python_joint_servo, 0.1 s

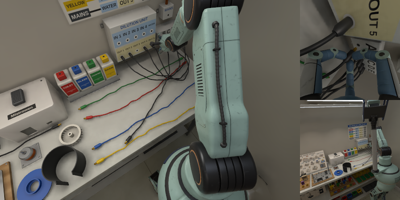R joints 27 41 99 -24 -19 55, 640 -300 122, 74 -26 -62, 30 -70 65, 14, tips 0 -17 132, 12 7 132, -12 7 132. Torso joints 307. Base. Head -32 58. Camera 28 174 695, 45 -28 -85, -53 -85 0
arm.servo_j([0.467, 0.715, 1.735, -0.422, -0.326, 0.953])
arm.gripper.move(0.014)
arm.move_thumb(0.000, -0.017, 0.132)
arm.move_index(0.012, 0.007, 0.132)
arm.move_middle(-0.012, 0.007, 0.132)
torso.move(0.307)
base.move(0.000, 0.000, 0.000)
head.move(-0.557, 1.011)

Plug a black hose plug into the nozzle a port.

arm.servo_j([0.470, 0.728, 1.708, -0.486, -0.320, 1.003])
arm.gripper.move(0.000)
arm.move_thumb(0.000, -0.011, 0.128)
arm.move_middle(-0.007, 0.000, 0.126)
